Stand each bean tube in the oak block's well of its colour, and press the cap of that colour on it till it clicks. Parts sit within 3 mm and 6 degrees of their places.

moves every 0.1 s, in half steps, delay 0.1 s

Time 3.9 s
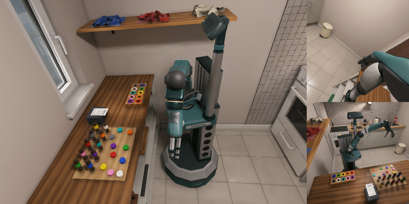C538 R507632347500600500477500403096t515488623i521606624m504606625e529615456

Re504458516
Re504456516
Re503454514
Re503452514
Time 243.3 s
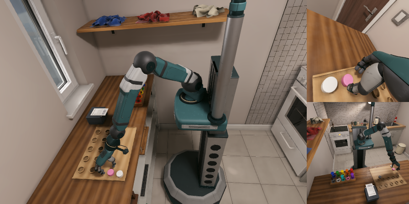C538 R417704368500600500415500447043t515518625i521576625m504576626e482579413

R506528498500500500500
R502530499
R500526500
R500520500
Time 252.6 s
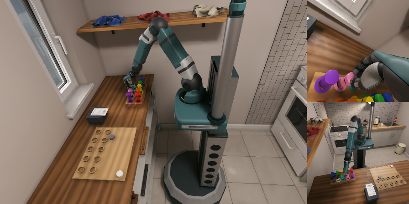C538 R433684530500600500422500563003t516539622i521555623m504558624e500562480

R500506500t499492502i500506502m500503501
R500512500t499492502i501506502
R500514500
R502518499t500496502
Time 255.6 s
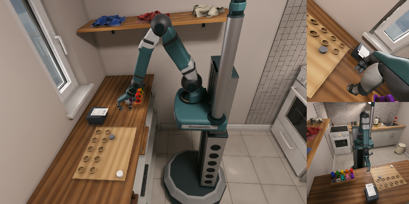C538 R433685462500600501401500516045t515517624i521576625m504577625e503554455

R497516385497472499500
R497516385497472499500
R497516385498470501500
R497514385498470501500
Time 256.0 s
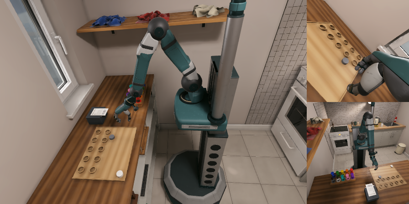C538 R432689439500600500400500494045t515517624i521576625m504577625e499556447

R497514385498472501500
R497516385497474499500
R500516386499474498500
R500516386500474500500
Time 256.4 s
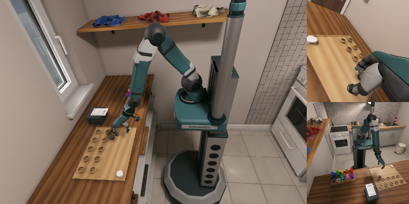C538 R432692415501600500404501474045t515517624i521576625m504577625e495559437

R497514385498476501500
R497514385498476501500
R500516386498476501500
R500518388498478501500
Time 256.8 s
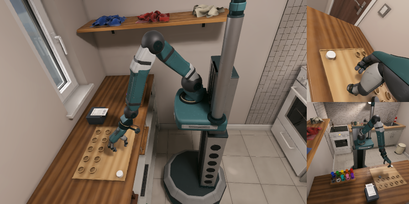C538 R432695391500600500410500456045t515517624i521576625m504577625e492563426

R500522392498480501500
R499526406498484501500
R499530423498488501500
R502530450500492500500
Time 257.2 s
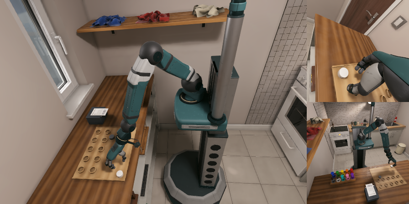C538 R431700370500600500417500444045t515517624i521576625m504577625e490570415

R502526471500496500500
R503516486
hold
hold
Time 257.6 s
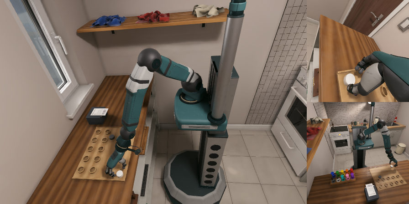C538 R432705365501600500419500441045t515517624i521576625m504577625e487575410

hold
R498514501
R497530499
R497532499500498500500
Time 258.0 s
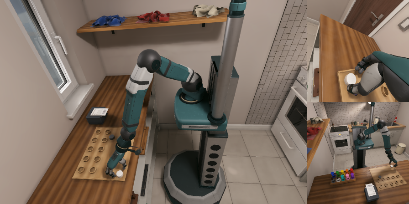C538 R431707365500600500419500441045t515517624i521576625m504577625e487576410

R500526500
R500514500
R500504500500500500500
hold
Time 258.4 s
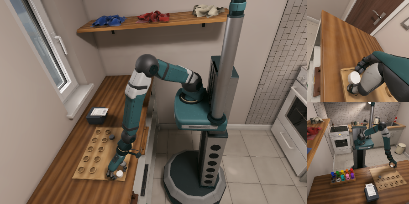C538 R431712364500600500419500441045t515517624i521576625m504577625e484580408

Rt500504500i500496500m500495500
hold
Rt500504500i500496500m500495500
Rt500504500i500496500m500495500
Rt500504500i500496500m500495500
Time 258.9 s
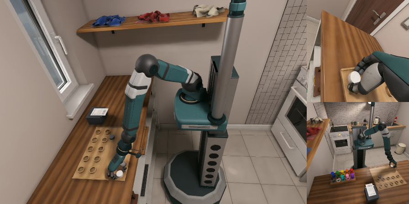C538 R431712364500600500419500441036t515521624i521572625m504571625e484580408

Ri500496500m500495500
Rt500499500i500496500m500499500
Rt500501500i500501500m500499499
Rt500506499i500499500m500498499
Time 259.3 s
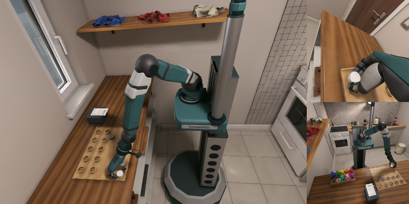C538 R431712364500600500419500441032t515521624i521568625m504568626e484580408

Rt501510498i500497499m500497499
Ri500496499
Ri500495499m500496499
Rt500507499
